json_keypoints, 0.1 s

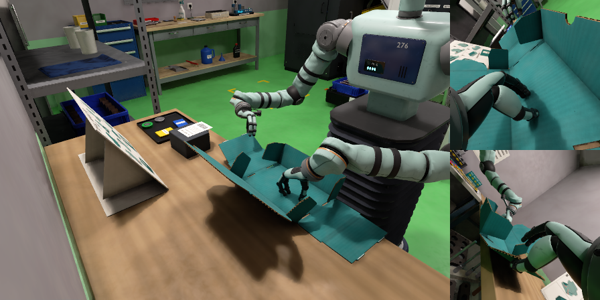R 441 -256 873, 41 56 -72, 28 67 69, 43, tips 13 11 104, 18 67 105, 4 67 105. L 512 20 815, 0 0 -100, -24 97 0, 31, tips 12 -15 105, 18 -56 104, 3 -61 105. Base. Camera 1024 427 1355, -48 -71 -52, -81 58 -4
{"right": {"points": [391.0, -323.5, 958.5, 431.7, -277.0, 850.9, 449.6, -235.0, 894.3], "thumb": [12.6, 11.2, 104.4], "index": [17.6, 67.0, 105.3], "middle": [3.6, 66.6, 105.2]}, "left": {"points": [512.9, 19.6, 935.2, 506.4, 44.8, 815.3, 518.4, -5.0, 815.1], "thumb": [11.6, -14.6, 105.0], "index": [17.6, -55.8, 104.5], "middle": [3.4, -61.2, 105.4]}, "base": [0.0, 0.0, 0.000]}

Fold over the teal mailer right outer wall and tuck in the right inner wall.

{"right": {"points": [410.0, -299.3, 1000.3, 448.8, -249.7, 893.5, 464.1, -207.6, 936.8], "thumb": [12.7, 12.2, 104.4], "index": [17.6, 66.8, 105.3], "middle": [3.6, 66.2, 105.2]}, "left": {"points": [513.1, 22.5, 922.7, 506.5, 46.8, 802.9, 517.9, -0.7, 802.6], "thumb": [12.6, -17.3, 105.3], "index": [17.6, -58.8, 105.4], "middle": [3.5, -61.3, 105.7]}}
